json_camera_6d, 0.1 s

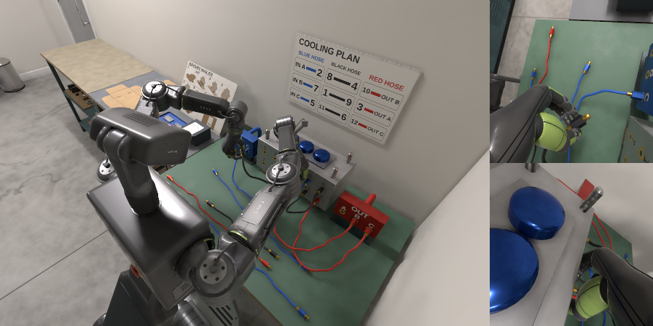R 206 44 1072, -10 63 77, 63 64 -44, 32, tips 15 23 124, 24 70 125, 6 70 125, -10 41 63, -21 39 59. L -18 -38 1082, 51 56 65, 85 -41 -32, 9, tips 15 -33 124, 23 -59 125, 5 -55 125, -10 -43 56, -22 -42 51. Base. Camera 922, 2 -71 -70
{"right": {"position": [0.206, 0.044, 1.072], "rotation": [0.772, -0.436, 0.462, 0.627, 0.643, -0.440], "gripper": 0.032, "thumb": [0.015, 0.023, 0.124], "index": [0.024, 0.070, 0.125], "middle": [0.006, 0.070, 0.125], "ring": [-0.010, 0.041, 0.063], "little": [-0.021, 0.039, 0.059]}, "left": {"position": [-0.018, -0.038, 1.082], "rotation": [-0.089, -0.718, 0.690, 0.853, -0.412, -0.319], "gripper": 0.009, "thumb": [0.015, -0.033, 0.124], "index": [0.023, -0.059, 0.125], "middle": [0.005, -0.055, 0.125], "ring": [-0.010, -0.043, 0.056], "little": [-0.022, -0.042, 0.051]}, "base": [0.000, 0.000, 0.000]}

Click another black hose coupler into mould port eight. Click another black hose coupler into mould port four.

{"right": {"position": [0.205, 0.042, 1.068], "rotation": [0.772, -0.442, 0.457, 0.627, 0.643, -0.439], "gripper": 0.031, "thumb": [0.015, 0.024, 0.124], "index": [0.024, 0.069, 0.126], "middle": [0.006, 0.069, 0.125], "ring": [-0.010, 0.041, 0.064], "little": [-0.021, 0.039, 0.060]}, "left": {"position": [-0.018, -0.038, 1.082], "rotation": [-0.088, -0.718, 0.691, 0.854, -0.412, -0.319], "gripper": 0.000, "thumb": [0.018, -0.062, 0.112], "index": [0.021, -0.044, 0.120], "middle": [0.005, -0.041, 0.118], "ring": [-0.010, -0.043, 0.055], "little": [-0.022, -0.042, 0.051]}, "base": [0.000, 0.000, 0.000]}
